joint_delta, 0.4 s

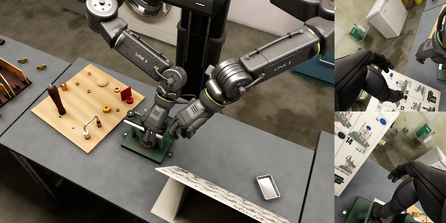R joints 80 -3 -106 78 46 -78 103, 528 104 175, -1 0 -100, 99 -17 -1, 65, tips 15 -2 104, 20 75 105, 6 76 105, -8 34 56, -18 33 50. L joints 114 54 -123 101 99 -38 3, 557 206 321, 0 0 -100, -76 64 0, 50, tips 12 -8 104, 20 -70 106, 5 -71 105, -8 -34 56, -18 -33 50. Torso joints 806. Base. Camera 965 340 985, -53 -25 -81, -45 89 2

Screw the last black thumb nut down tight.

R537545457571514517542491t496509501i500500500m500500500r500500499l500500500 L503501499504497499504499t500500500i500501500m500500500r500500500l500500500 T499 B500500500
